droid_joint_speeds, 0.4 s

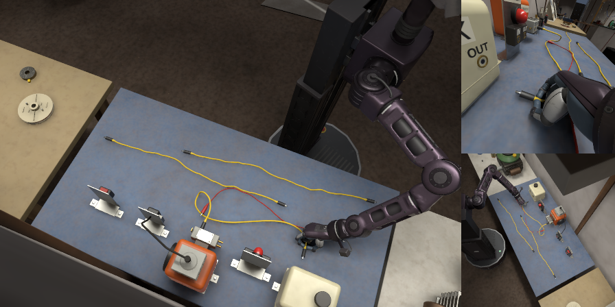R joints 95 15 133 104 12 10 -44, 227 -552 -2, 11 -45 -88, -97 -24 0, 0, tips 15 32 89, 16 48 90, 6 37 54, -9 34 49, -18 35 44. Torso joints 637. Base. Camera 179 -891 1197, -27 32 -91, 74 68 2

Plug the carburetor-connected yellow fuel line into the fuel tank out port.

[0.04, 0.00, -0.02, 0.03, -0.02, -0.02, -0.03, 1.00, 0.000, 0.000, 0.000, 0.001, -0.005, -0.001, 0.000, 0.000, 0.000, 0.000, 0.002, -0.003, 0.000, 0.000, 0.000, 0.000, 0.000, 0.000, 0.000]
